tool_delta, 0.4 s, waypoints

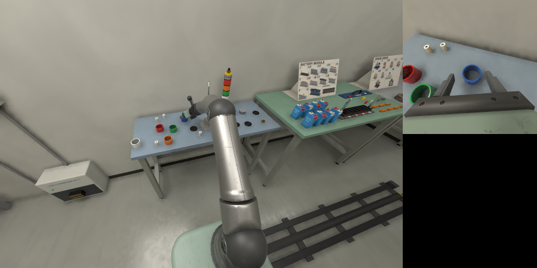R -117 590 820, -50 65 57, 76 1 65, 73. Base. Camera 1395, 0 69 72, 100 0 0

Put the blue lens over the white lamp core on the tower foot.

R485505548499501500500
